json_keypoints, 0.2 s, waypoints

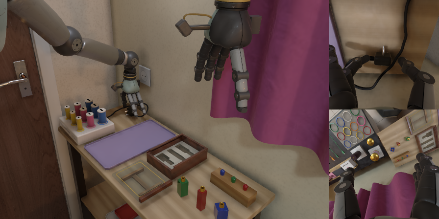R 530 -109 452, 0 0 -100, 0 100 0, 126, tips 0 -75 145, 23 74 147, 0 74 147, -23 74 147. L 443 636 42, -8 -3 -100, -37 93 1, 61, tips 0 40 145, 23 -98 133, 0 -39 147, -23 -98 133. Base. Camera 283 -573 673, 24 85 -47, 96 -27 0
{"right": {"points": [529.9, -108.8, 571.8, 529.6, -182.1, 452.0, 529.7, -36.0, 451.6], "thumb": [0.0, -75.3, 145.1], "index": [23.0, 73.7, 146.7], "middle": [0.0, 73.7, 146.7], "ring": [-23.0, 73.7, 146.7]}, "left": {"points": [452.7, 638.8, 161.8, 428.1, 673.1, 42.4, 458.3, 598.2, 42.0], "thumb": [0.0, 39.9, 144.9], "index": [23.0, -98.0, 133.1], "middle": [0.0, -38.6, 146.7], "ring": [-23.0, -98.4, 133.0]}, "base": [0.0, 0.0, 0.000]}

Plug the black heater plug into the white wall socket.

{"right": {"points": [529.7, -109.1, 571.9, 529.4, -182.4, 452.1, 529.4, -36.3, 451.8], "index": [23.0, 73.6, 146.8], "middle": [0.0, 73.6, 146.8], "ring": [-23.0, 73.6, 146.8]}, "left": {"points": [452.5, 638.9, 170.9, 425.9, 677.8, 51.4, 460.2, 593.0, 51.2], "thumb": [0.0, 44.9, 144.9], "index": [23.0, -102.6, 129.4], "middle": [0.0, -42.6, 146.7], "ring": [-23.0, -102.4, 129.0]}, "base": [0.0, 0.1, 0.000]}
